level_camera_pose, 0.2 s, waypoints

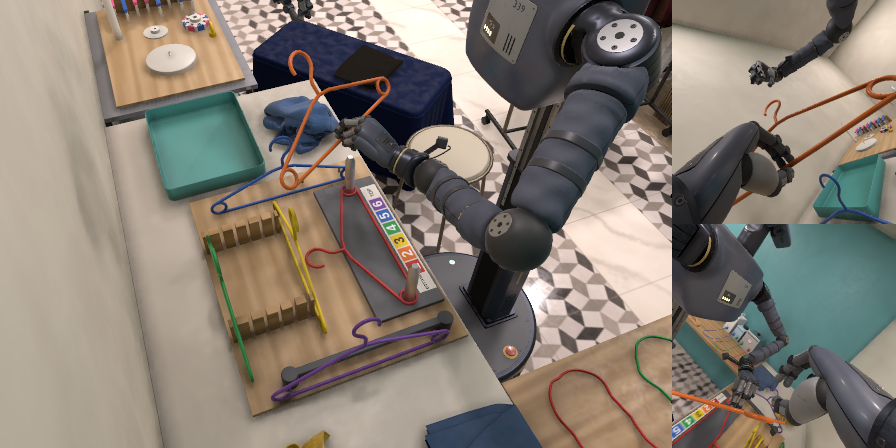R -74 563 1002, 33 86 -39, 57 -51 -64, 19, tips 15 30 124, 24 63 125, 6 64 125, -10 40 66, -22 39 59. L 20 793 904, -69 53 49, 44 85 -30, 3, tips 14 -37 123, 23 -55 125, 6 -55 125, -10 -43 56, -22 -42 51. Base. Camera 1111, 0 77 64, 100 0 0
R482641501533586461557449436019t500500500i500500500m500500500r500500500l500500500 L505698476431553549544585470003t500500500i500500500m500500500r500500500l500500500 B500500500

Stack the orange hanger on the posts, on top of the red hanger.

R480643498532588464547452426019 L509701474428558537554581477000t502485494i498508497m500508496
